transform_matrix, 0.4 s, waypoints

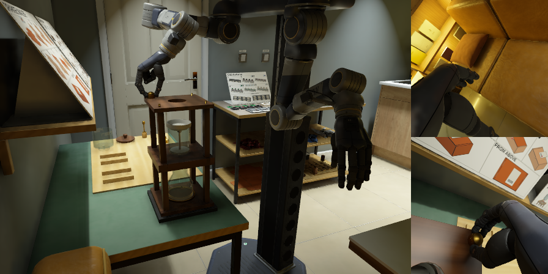R 499 -37 382, 0 -1 -100, 86 -52 0, 17, tips 14 30 124, 24 62 125, 6 62 125, -10 43 56, -22 41 51. L 223 481 237, 0 0 -100, -70 -72 0, 96, tips 15 12 123, 21 -106 124, 4 -106 125, -13 -107 122, -28 -104 102. Base. Camera 853 857 547, -51 -80 -32, -85 53 0
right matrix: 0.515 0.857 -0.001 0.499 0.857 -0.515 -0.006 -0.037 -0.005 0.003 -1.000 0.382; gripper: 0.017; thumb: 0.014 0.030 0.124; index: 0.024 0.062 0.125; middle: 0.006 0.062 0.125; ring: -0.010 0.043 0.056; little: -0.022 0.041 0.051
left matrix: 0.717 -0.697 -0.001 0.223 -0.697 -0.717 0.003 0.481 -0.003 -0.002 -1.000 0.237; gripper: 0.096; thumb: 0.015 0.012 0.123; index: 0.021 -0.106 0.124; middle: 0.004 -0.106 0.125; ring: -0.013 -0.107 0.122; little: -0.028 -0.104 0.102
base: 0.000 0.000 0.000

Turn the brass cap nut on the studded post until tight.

right matrix: 0.548 0.837 -0.002 0.499 0.837 -0.548 -0.007 -0.036 -0.007 0.002 -1.000 0.382; gripper: 0.002; thumb: 0.022 0.059 0.112; index: 0.021 0.049 0.120; middle: 0.005 0.047 0.117; little: -0.021 0.041 0.051
left matrix: 0.717 -0.697 -0.002 0.223 -0.697 -0.717 0.002 0.482 -0.003 0.000 -1.000 0.237
